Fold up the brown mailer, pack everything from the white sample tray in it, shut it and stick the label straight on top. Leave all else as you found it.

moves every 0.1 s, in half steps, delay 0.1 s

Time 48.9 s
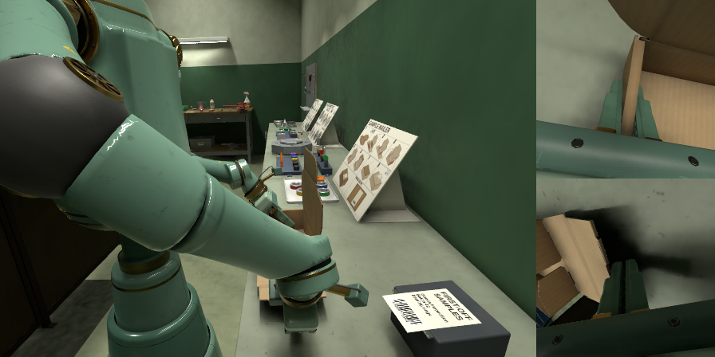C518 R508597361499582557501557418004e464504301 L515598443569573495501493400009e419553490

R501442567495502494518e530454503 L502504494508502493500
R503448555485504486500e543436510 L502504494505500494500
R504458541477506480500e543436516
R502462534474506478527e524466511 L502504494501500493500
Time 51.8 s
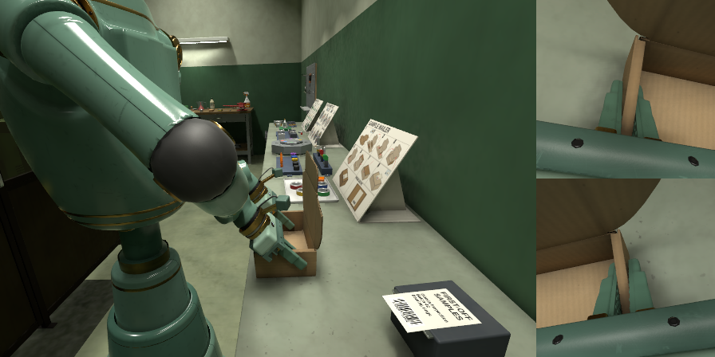C518 R517596390571571499500499400009e479519330 L515598442568573500500500400009e420553486

R500528500
R500524500
hold
hold
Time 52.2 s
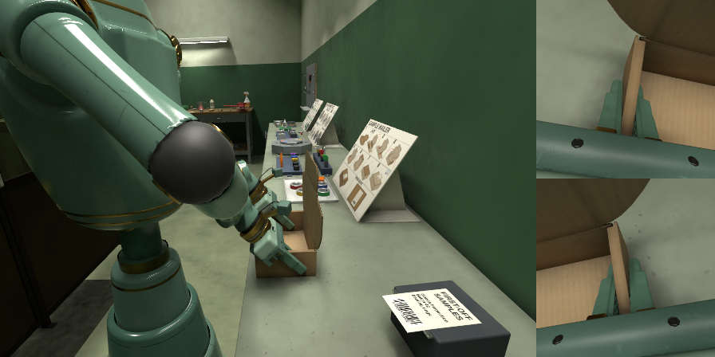C518 R517598390569573500500499400010e479519330 L515598442568573500500499400009e420553486

hold
hold
L503500500500500500500
hold
hold
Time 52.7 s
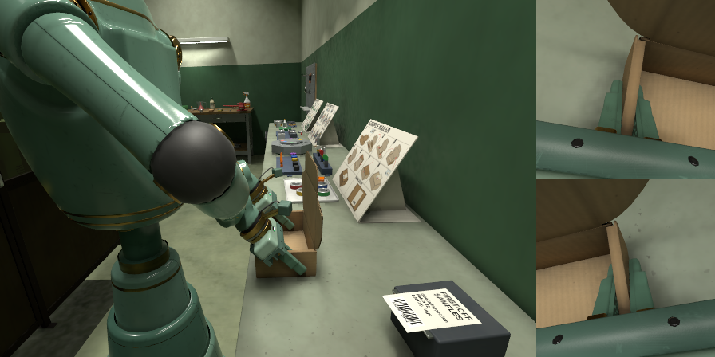C518 R517598390568573500500499400009e479519330 L515598442568573500500499400009e420553486

hold
L503500500500500500500
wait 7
R503514500501498493490 L503500500500500500519
hold
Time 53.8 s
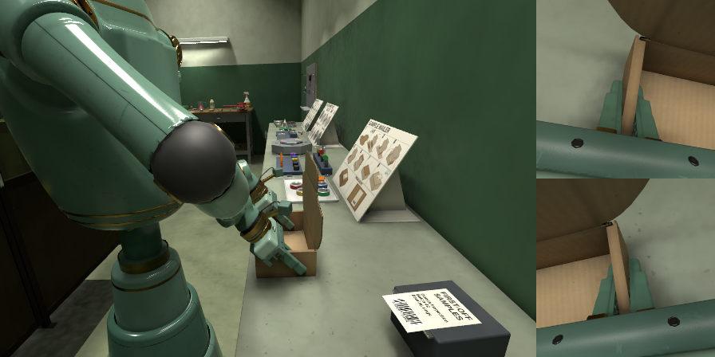C518 R517598390568573500500499400009e479519330 L515598442567574500500499400023e420553486

hold
hold
L500498500500500497500
L478470498503500490500
L454438497
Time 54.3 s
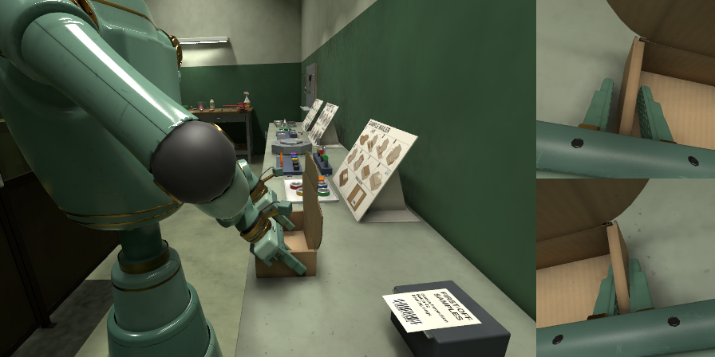C518 R517598390568573500500499400009e479519330 L515597442568573500500499400028e417553486

R503514500501500493500 L448428495
L457436497500500500509
L477462510500500513500
L495486526501498528510e510504477
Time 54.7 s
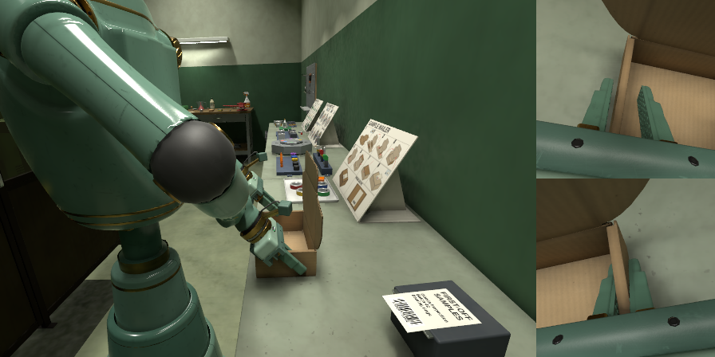C518 R517598390568573500500499400009e479519330 L505584442570571500500500400037e409552485

R503508500 L510500553502498537500e529506479
R503500500 L516502578501500538507e537506485
R503498500 L524502597499500537500e548506494
R503498500 L530504609500500536507e561506499
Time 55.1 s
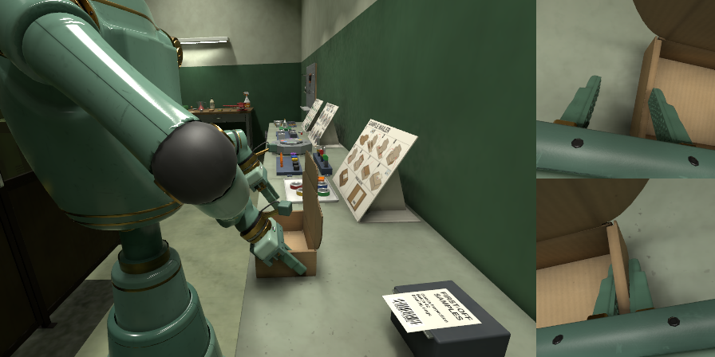C518 R517598390569572500500500400009e479519330 L506583455549587500500500400054e415553482

L539506613501500531500e572504508
L544508613501498528505e581500517
L550508609500498526500
L550508602501498521500
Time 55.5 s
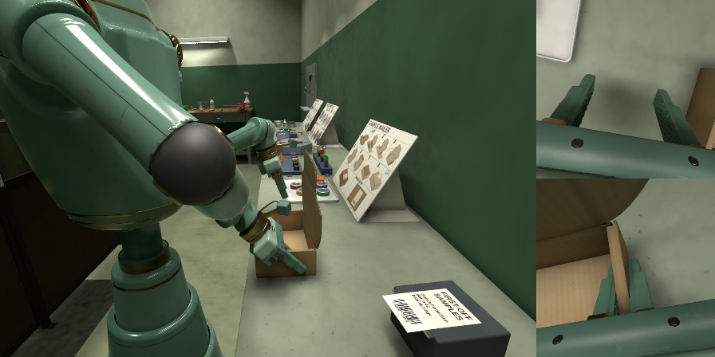C518 R517598390569572500500500400009e479519329 L513585476531595500500500400066e427553484

L534504567500500513500
hold
L500498503
hold
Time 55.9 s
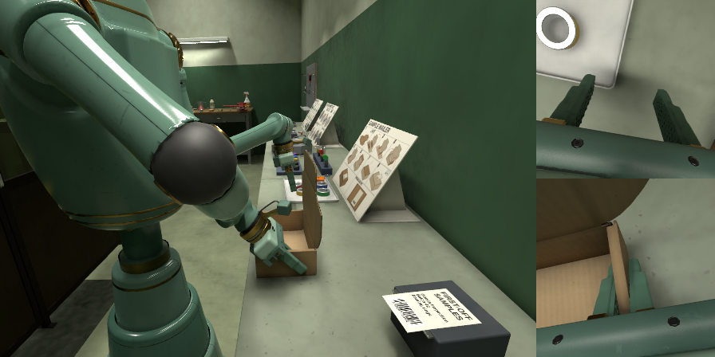C518 R517598390569572500500500400009e479519329 L521586490521598500500500400066e439552488

hold
B503508500
B509521500
B515534500
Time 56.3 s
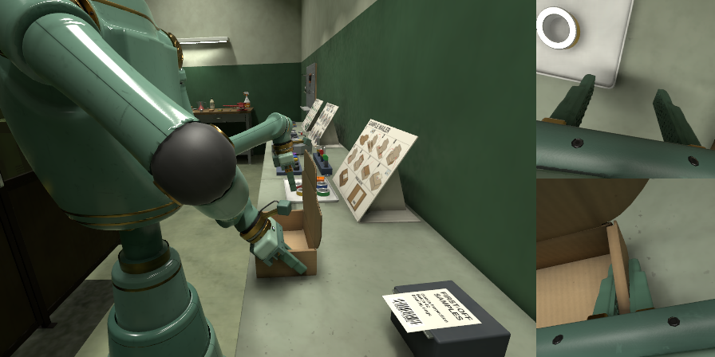C518 R517598390570572500500500400009e479519331 L521585491521598500500500400066e440552490

B518543501
B519544501
B517538500
B512527500
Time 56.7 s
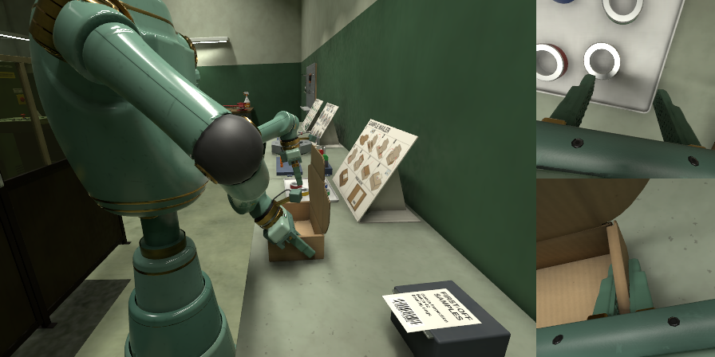C518 R525598408569572500501499400009e487519347 L529586508521598500500500400066e447552506

hold
hold
hold
hold
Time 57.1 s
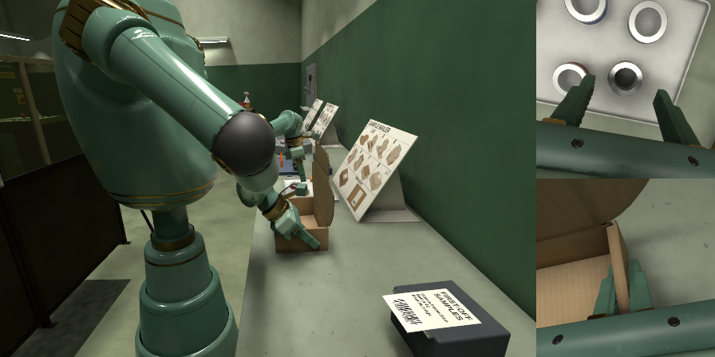C518 R529598414570572500500500400009e490519354 L532586515521598500500500400066e450552513

hold
R502500501500500500500 L506538502
L507574501
L506576502500500500500
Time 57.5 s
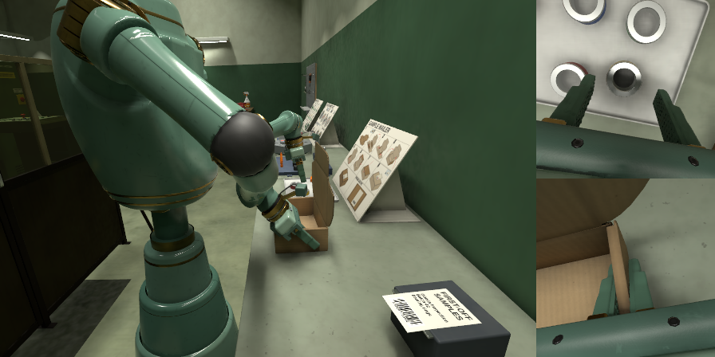C518 R529598414569572500501499400009e490519354 L532589514521598500500500400066e450551514

L500556503
L499530502
hold
hold
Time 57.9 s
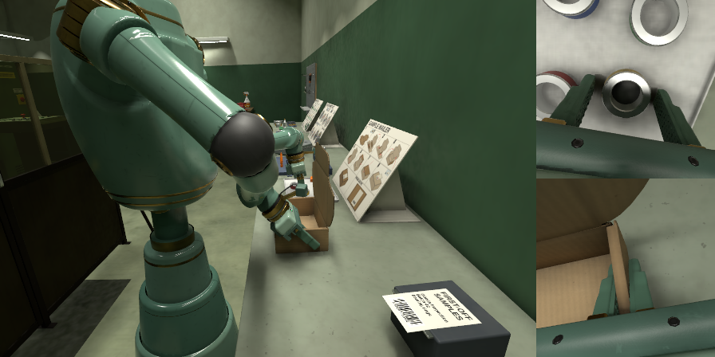C518 R529598414569572500500499400009e490519354 L533601515521598500500500400066e449551517

R500500500500500500519 L500500500500500500472
L500500500
R500500500
hold
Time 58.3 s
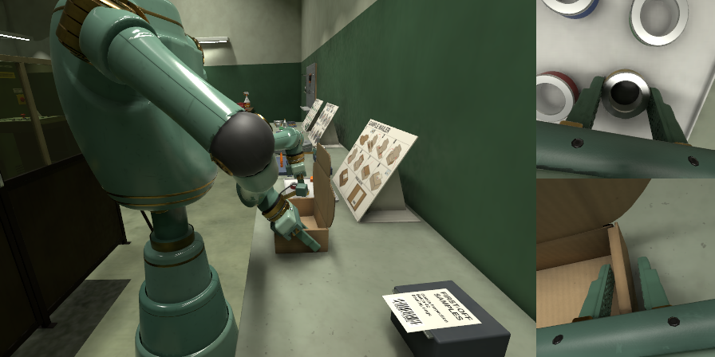C518 R529598414569572500500500400028e490519354 L533601515521598500500500400048e449551517

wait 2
R470470500500500497500 L498460486
R441440498 L493424470
R438428495e483496469 L471418442500500500500
R453430492501496498503e492482468 L451430416
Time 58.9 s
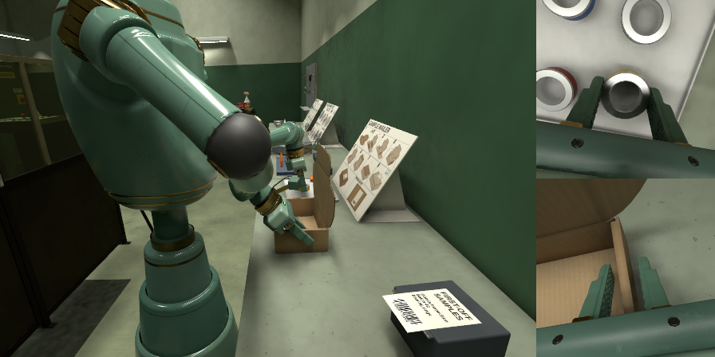C518 R523592414570572500501499400028e488519350 L532594512521598500500500400048e449552513

R482430478501472508500e506430439 L446448400
R501428460500446520500e508370408 L454464389e474502439
R512432439500436526500e482342390 L477480379e499498472
R515438428500434526500e449350395 L498492375e525494484
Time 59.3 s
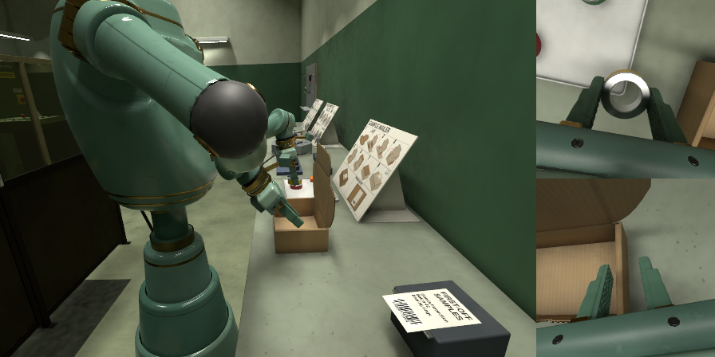C518 R517575407560578517526501404031e487496331 L522581489521598500500500400048e443553498

R515446438502436524500e453366431 L510498382e541494483
R517454452503438525503 L514500387e548490484
R523464464504446518505e511382511 L515502405e543490483
R527472481504456505500e512430514 L513502431e537490488
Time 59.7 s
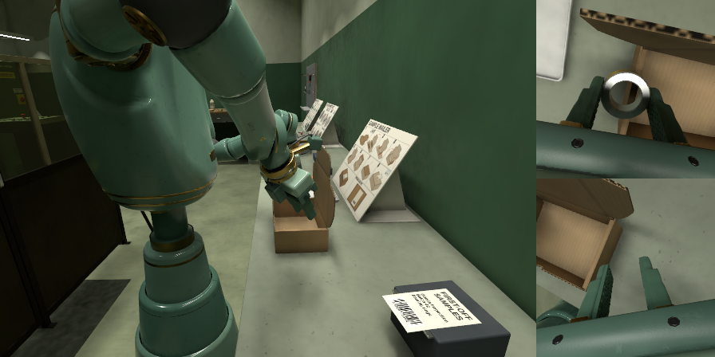C518 R520565395532586539566510425036e482469323 L524581464521598501500501400048e452551494

R522482494503464500500e509472512 L508500451e529492495
R520486497501466498500e507490508 L507500458e525492491
R524488501502458494500e495522494 L504522468e512496491
R532488507505446491500e486562482 L502562484e510500523
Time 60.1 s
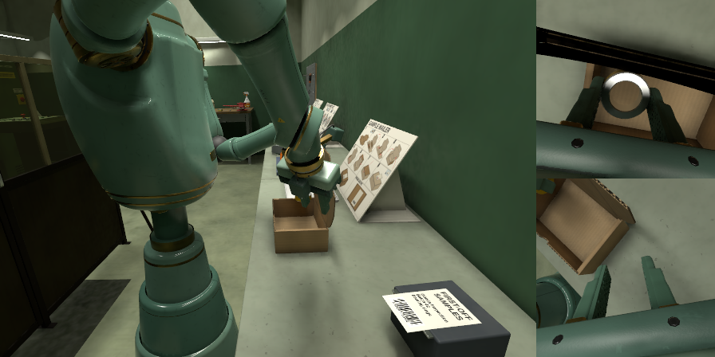C518 R524562393521586547581511443036e483465324 L526582454521598500500500400048e457550493

R539488512507438491504e495576491 L501584496e511502541
R547488518509434489500 L500578503
R544492524509438489500 L499560504
R527496518506464492500 L499530504
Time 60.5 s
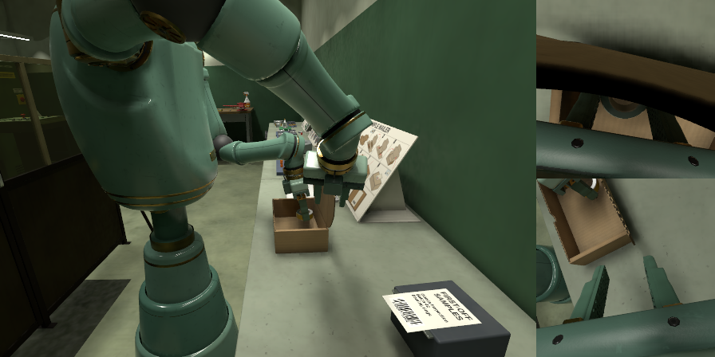C518 R533560395504583556598507484040e483478324 L526597452520598500500500400048e459550498

R508498506502488497500 L499508502
hold
hold
hold
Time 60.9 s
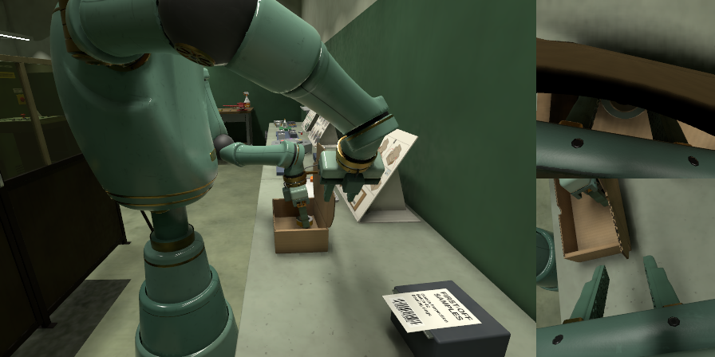C518 R536559397497581559600504500040e487482327 L526601452521598500500500400048e459550499

hold
hold
hold
hold
L500498500500500500510
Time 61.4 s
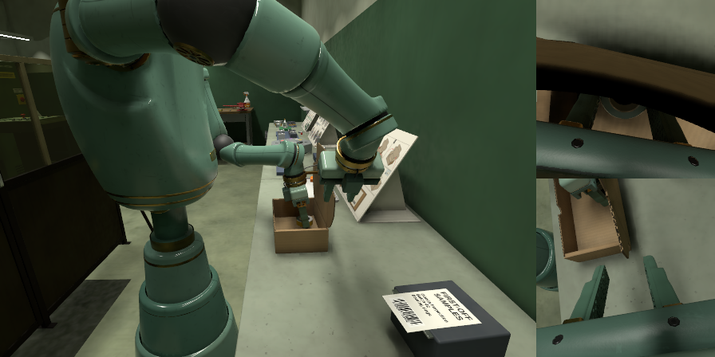C518 R536559397497581559600504500040e487482327 L526601452521598500500500400048e459550499

L499498502500500500509
hold
hold
L500492500
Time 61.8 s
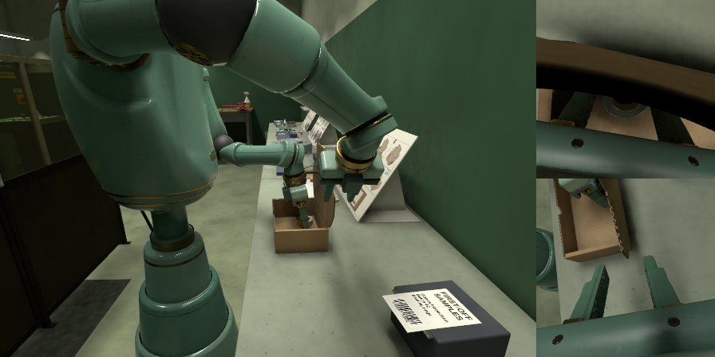C518 R536559397497581559600504500040e487482327 L526601452521598500500500400057e459550499

L500470500
L498442499
L498416499
L497410510500500500504e492498471
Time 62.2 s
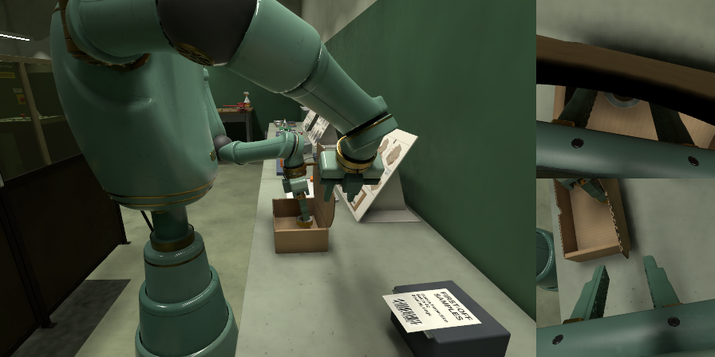C518 R536559398497581559600504500040e487482327 L526589452521598499500499400057e458550496

L491440544e484504501
L483474578502500501505e472512534
L478492607e462514556
L480496621e462510569
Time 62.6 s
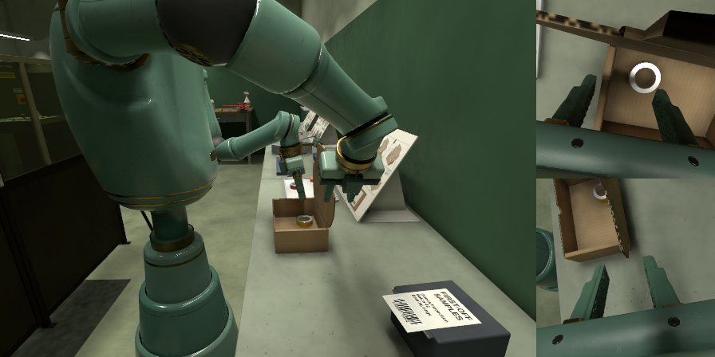C518 R536560397497581559600504500040e487482327 L524581463521598499500499400064e454551498

L488498620e471504574
L505502615
L534508607
L561512598500500500503
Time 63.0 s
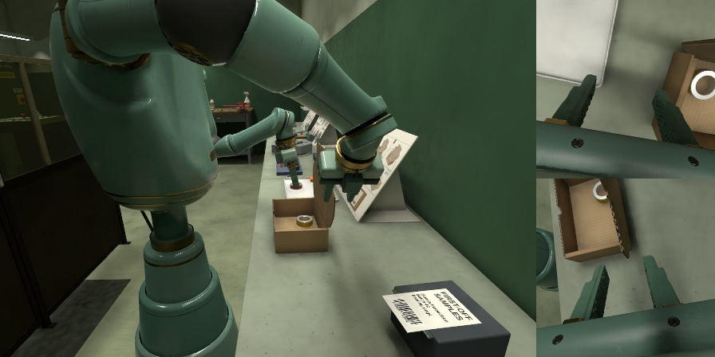C518 R536559397497581559600504500040e487482327 L523581488521598499500500400064e448552513

L582514586
L594518575
L604520565
L595516551501498498500
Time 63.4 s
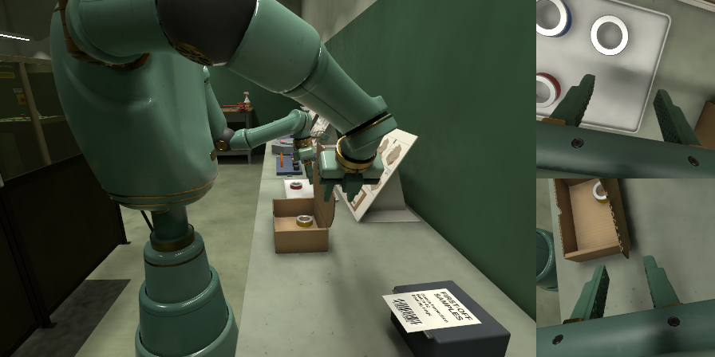C518 R536559398497581558600504500040e487482327 L544586507520598499500499400067e464545525

L555508527
hold
L500498500
hold
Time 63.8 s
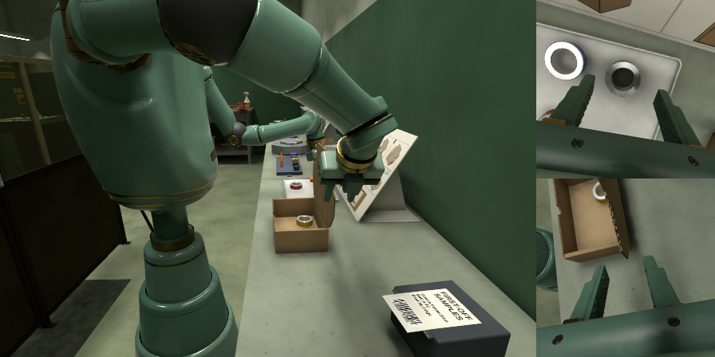C518 R536559398497581559600504500040e487482327 L551587511521598500500500400067e469543525

L500510500
L504542501
L506566502
L503562502
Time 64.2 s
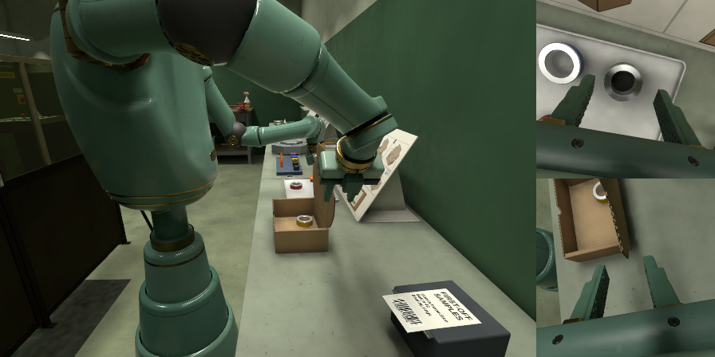C518 R536560398497581559600504500040e487482327 L552593511520598500500500400067e469543525

L500544500
L500522500
hold
hold
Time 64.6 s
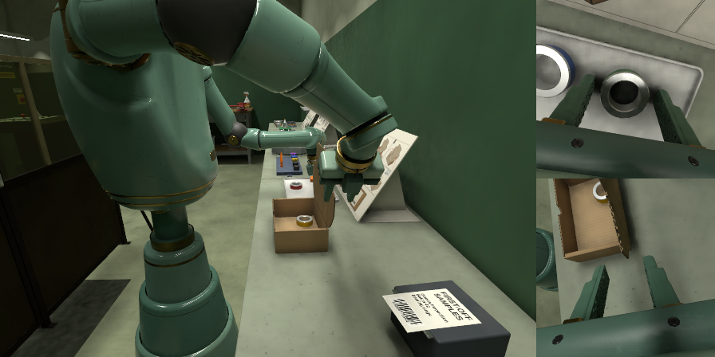C518 R536559398497581559600504500040e487482327 L552601511521598500500500400067e470543525

L499498502500500500471
hold
hold
hold
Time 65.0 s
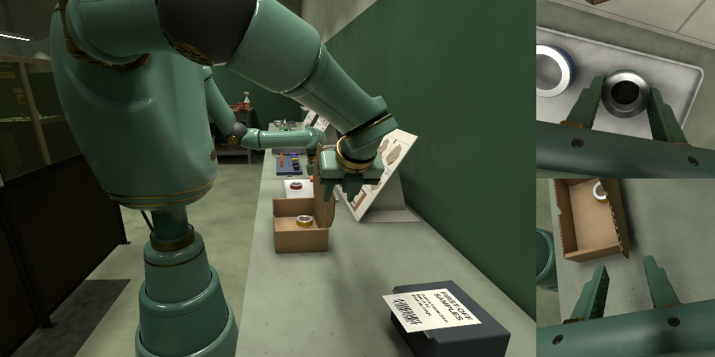C518 R536560398497581559600504500040e487482327 L552601511521598500500500400048e469543525

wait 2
L497462488
L488428473
L454426462
L415442452
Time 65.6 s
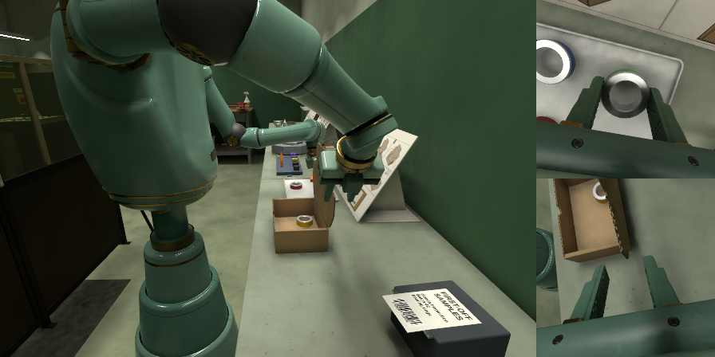C518 R537560397497581559600504500040e487482327 L548590507521598500500500400048e466545524

L394456448
L390466443
L404476431
L425484417
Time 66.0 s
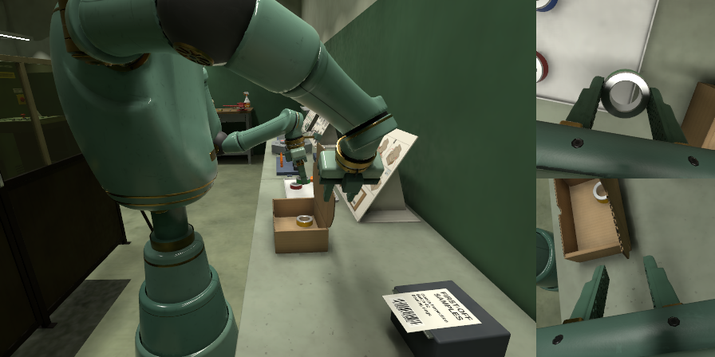C518 R536559398497581559600504500040e487482327 L526582494522598500500500400048e449551518

L461492399e489510439
L492496383e519502429
L511498375
L515500370
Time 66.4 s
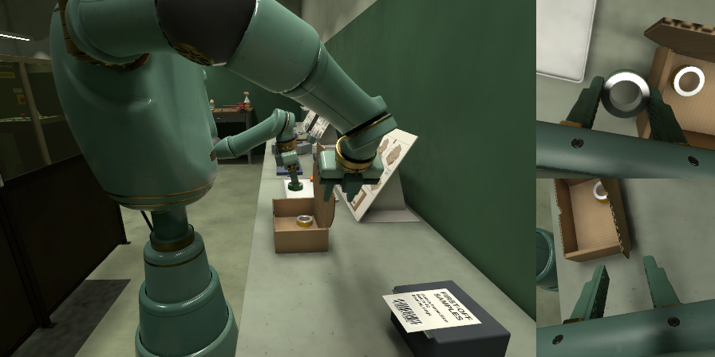C518 R536559398497581558600504500040e487482327 L523581471520598500501500400048e451552503

L514500367
L514500367e557478446
L512500373e570472468
L508510388e569468473
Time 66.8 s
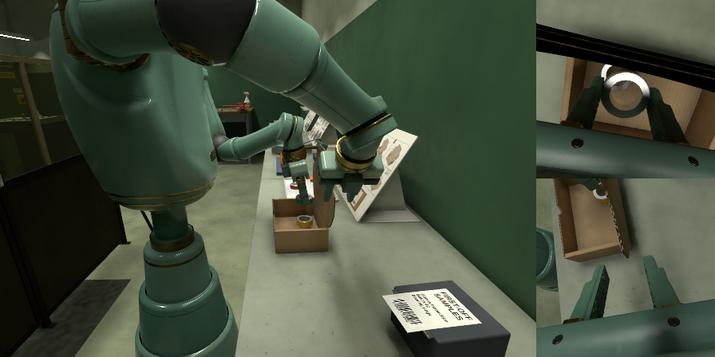C518 R536560397497581558600504500040e487482327 L526582446521598501501501400048e459549491

L502548406e556470480
L499586426e539476482
L498588460e520488490
L497566488
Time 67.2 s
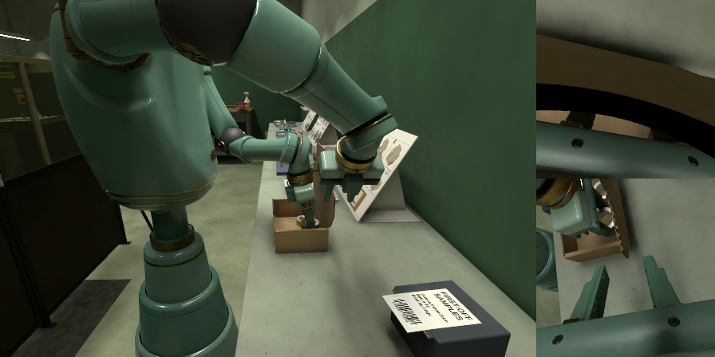C518 R536560397497581558600504500040e487482327 L527594428520598501501501400048e471542486

L499536502
hold
hold
hold
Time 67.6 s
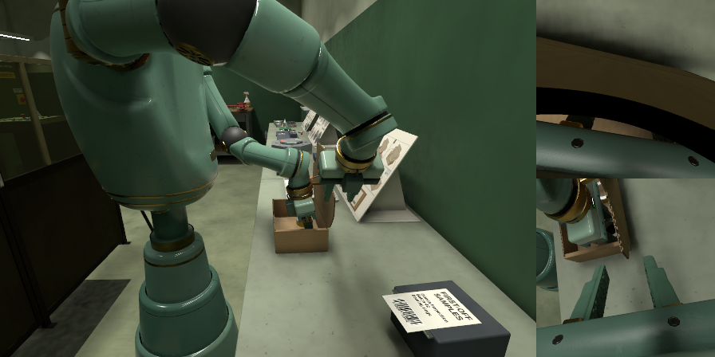C518 R536559398497581559600504500040e487482327 L527601427521598500500500400048e472542486

L498502499500500500510
L498502499500500500509
hold
hold
L499494502
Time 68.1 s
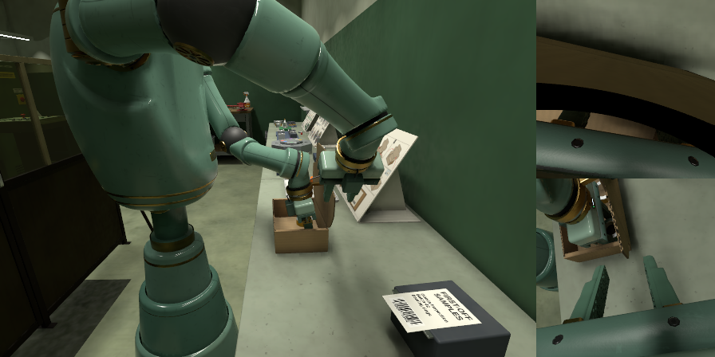C518 R536560397497581559600504500040e487482327 L527601427521598500500500400057e472542486

L499474502
L499450504
L499422527
L499408557500500500503e481516528
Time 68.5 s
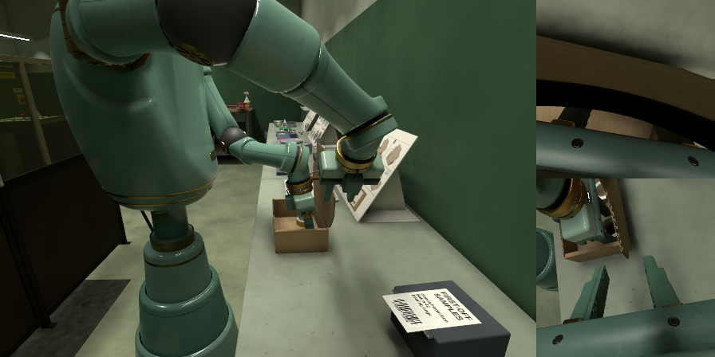C518 R536560397497581559600504500040e487482327 L527595427521598500500500400057e471542486

L494436589e475522549
L491472609502500501503e469524567
L485492625e460524581
L481496632e457520591
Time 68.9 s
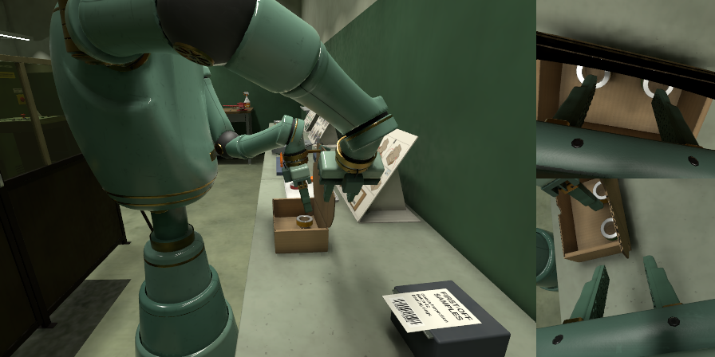C518 R536559398497581559600504500040e487482327 L525582447521598499500499400062e463548501

L479498635e457512595
L483498636502500501503e460502598
L490500637e465492602
L496502639e468484604
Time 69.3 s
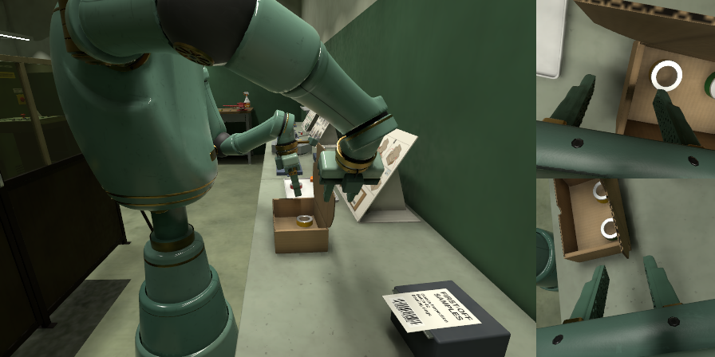C518 R536559398497581559600504500040e487482327 L521581476521598499500499400065e454549522

L502506638
L509510636
L513514634
L517516632
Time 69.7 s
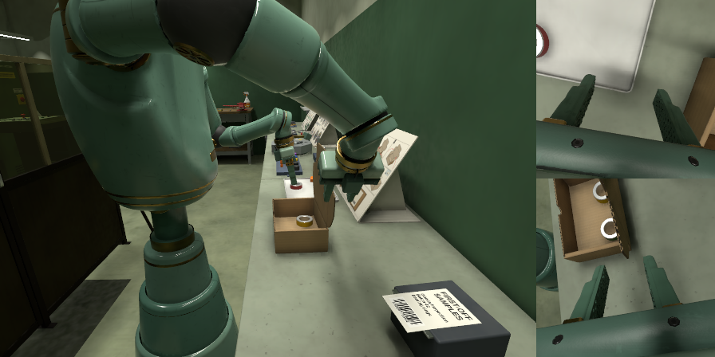C518 R536559398497581559600504500040e487482327 L522583501520598499500499400065e449545538

L521520633
L524520622
L515512575
L505502526
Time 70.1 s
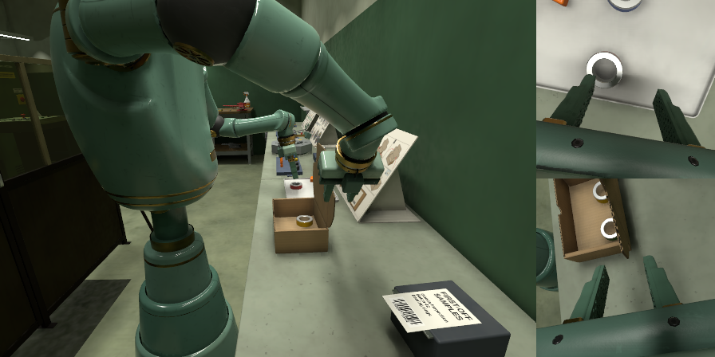C518 R536559398497581559600504500040e487482327 L527588531520598499500499400065e446536553

hold
hold
hold
hold
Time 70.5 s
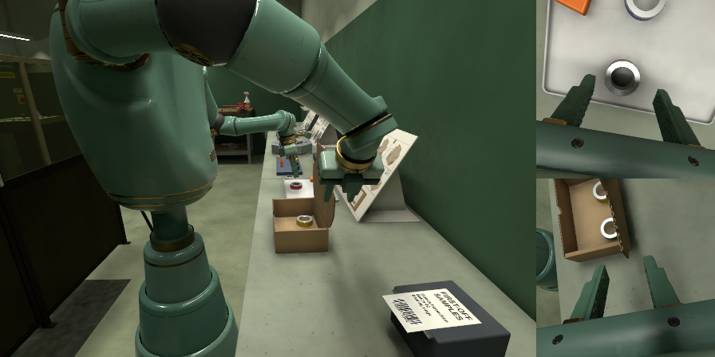C518 R536560397497581559600504500040e487482327 L527588532520598499500499400065e446536553

L502534501
L504566501
L502568501
L500550500
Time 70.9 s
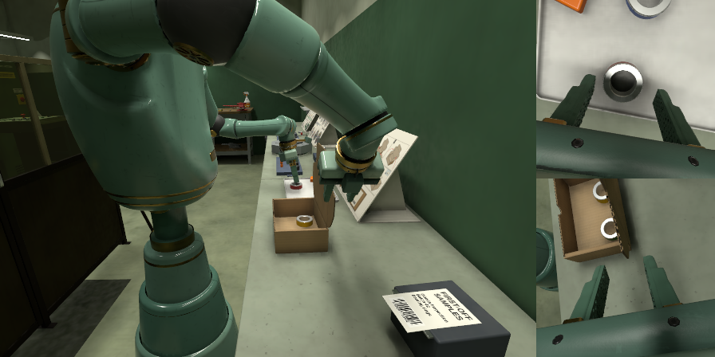C518 R536560398497581558600504500040e487482327 L528596532520598499500499400065e446538549

L499528502
hold
hold
L498498499501500498472
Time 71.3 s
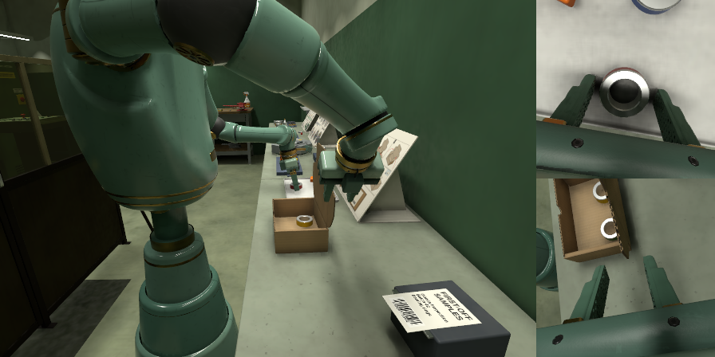C518 R536559398497581559600504500040e487482327 L528602533520598499500499400065e446539548

hold
hold
hold
hold
hold
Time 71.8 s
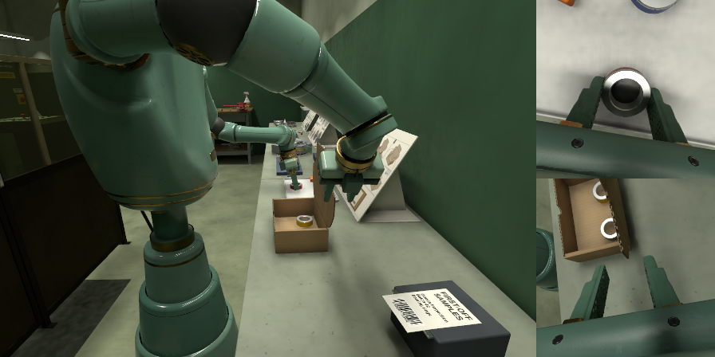C518 R536560398497581559600504500040e487482327 L527601533521598500500500400048e446539548

L500462487e501500498
L499428469
L492424435
L485438405
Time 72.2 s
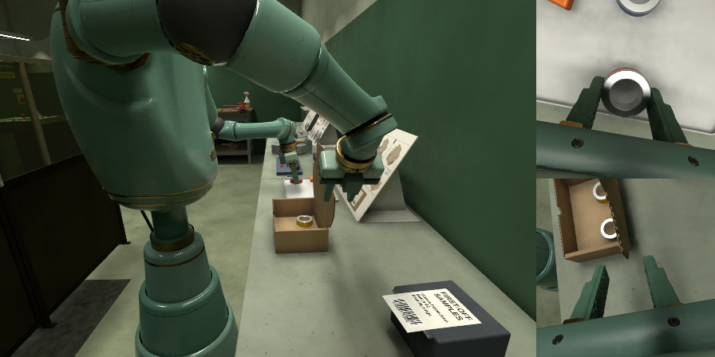C518 R536559398497581558600504500040e487482327 L527590526521598500500500400048e446539548

L479452383499500502500
L477464373
L476474368
L474482366
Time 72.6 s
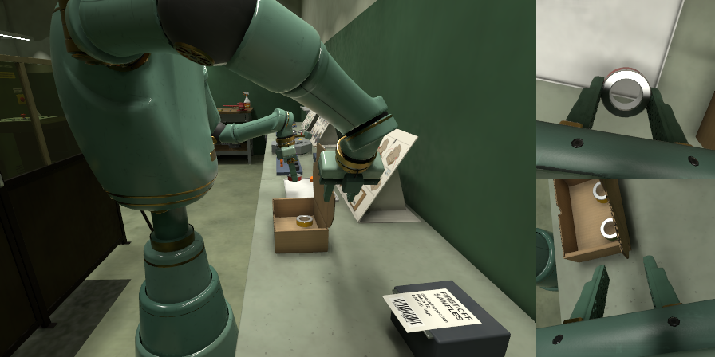C518 R536560398497581558600504500040e487482327 L523583503521598500500500400048e449543540

L476490368500500500500e515532403
L477496366
L478498364
L477500366
